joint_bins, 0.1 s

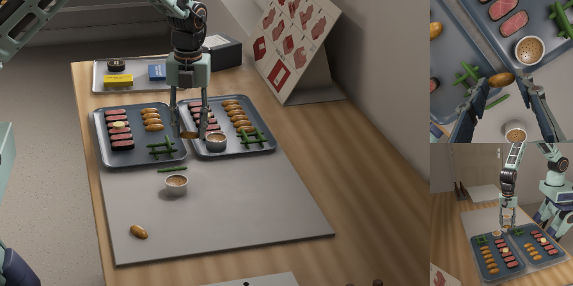R joints -15 44 27 93 -25 49 -27, 475 301 85, 0 0 -100, 98 -19 0, 48. Torso joints 383. Base. Camera 410 -1186 894, 7 87 -50, 100 -8 0

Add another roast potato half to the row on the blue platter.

121 128 131 128 125 129 126 88 128 128 128 128
